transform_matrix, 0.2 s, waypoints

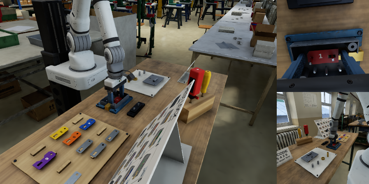R 414 -147 14, 0 0 -100, -1 -100 0, 74. Base. Camera 843 -729 490, -40 75 -52, 87 48 2
matrix: 1.000 -0.008 0.002 0.414 -0.008 -1.000 0.001 -0.147 0.002 -0.001 -1.000 0.014; gripper: 0.074
base: 0.000 0.000 0.000

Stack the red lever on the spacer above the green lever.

matrix: 1.000 -0.009 0.002 0.414 -0.009 -1.000 0.001 -0.147 0.002 -0.001 -1.000 0.014; gripper: 0.079
